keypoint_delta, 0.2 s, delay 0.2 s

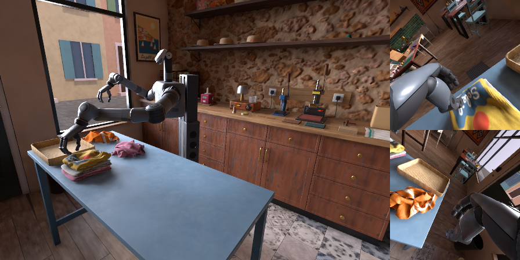R -758 286 1701, -1 100 -1, -74 -1 -67, 36, tips 17 20 123, 26 73 125, 6 73 125, -15 73 121. L -628 420 960, 1 100 2, 62 -2 78, 30, tips 17 -24 123, 26 -71 125, 6 -71 125, -15 -69 121. Base. Camera 562, 1 30 95, 100 -2 0

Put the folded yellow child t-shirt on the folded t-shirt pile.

R500500500t500500500i500500499m500499500r500500500 L521538511505496506520502526t500492499i500507499m500505500r500504500 B500500500
